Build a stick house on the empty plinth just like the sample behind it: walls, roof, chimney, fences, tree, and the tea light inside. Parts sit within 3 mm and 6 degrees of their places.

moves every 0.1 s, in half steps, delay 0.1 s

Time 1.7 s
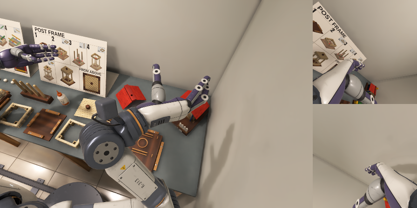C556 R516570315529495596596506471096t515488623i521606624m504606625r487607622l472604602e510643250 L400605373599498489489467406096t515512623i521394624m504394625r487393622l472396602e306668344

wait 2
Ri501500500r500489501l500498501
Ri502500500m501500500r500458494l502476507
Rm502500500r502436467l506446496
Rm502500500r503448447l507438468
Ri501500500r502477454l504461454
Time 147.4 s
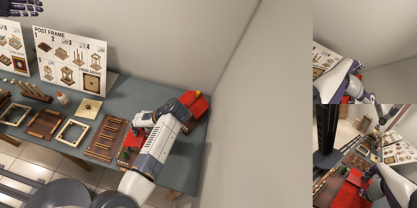C556 R490661318493599492405496532024t514526624i524564626m506565625r490543556l478542551e479611248 L410556368593498465466467412096t515512623i521394624m504394625r487393622l472396602e311619363

Rt500494500i500508500m500506500r500500503l501498502
Rt500497500i500506500r500499504l501498505
Rr500498507l500499504
R500496500r500499504l500499503
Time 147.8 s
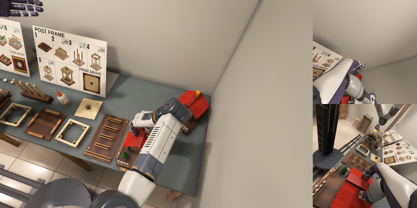C556 R490661318493599492405496532035t514522624i524571626m506571625r490542560l479540555e479611248 L410556368593498465466467412096t515512623i521394624m504394625r487393622l472396602e311619363

R500476500r500501503l500500502
R499454502500502500500t501502500i499499500r500499504l501499504
R499440506503510497500t501506499i499497499m500498499r500499503l501500503
R495442511506520492500t501501500i500499500m501500500r500499503
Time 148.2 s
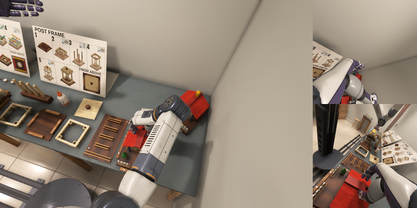C556 R490656318493599492406496533034t515523624i524571626m506571625r490541565l479539558e480610247 L410556368593498465466467412096t515512623i521394624m504394625r487393622l472396602e311619363

R494460517508530488500m500499500l500500501
R491482520510536487500
R493500521510538487500t500499500e504500453
R492506523510538487500
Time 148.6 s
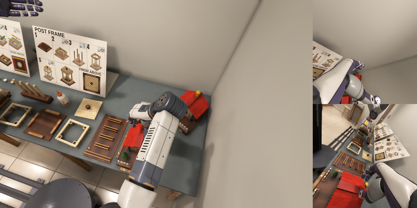C556 R489649322500600498414501551032t515524624i524570626m506570625r490541566l479539560e481608241 L410556368593498464466467412096t515512623i521394624m504394625r487393622l472396602e311619363

R492510523510538487500
R492512523511538485500
R493512521511538485500
R493512521511538485500
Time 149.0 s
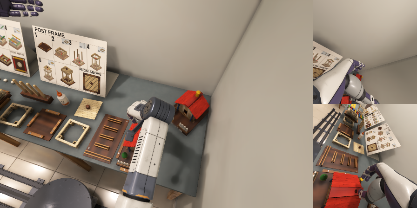C556 R488651327510599504430504572032t515523624i524570626m506570625r490541566l479539560e482609233 L410556368593498464466467412096t515512623i521394624m504394625r487393622l472396602e311619363

R492512523511538485500
R492512523511538485500
R492512523511538485500
R490514522509538486500
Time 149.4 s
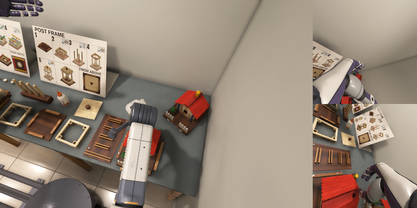C556 R487653331521598507451504587032t515523624i524570626m506570625r490541566l479539560e481610228 L410556368593498465466467412096t515512623i521394624m504394625r487393622l472396602e311619363

R491514524509538485500
R491514524509538485500
R491514524511538485500
R492512523511540485500
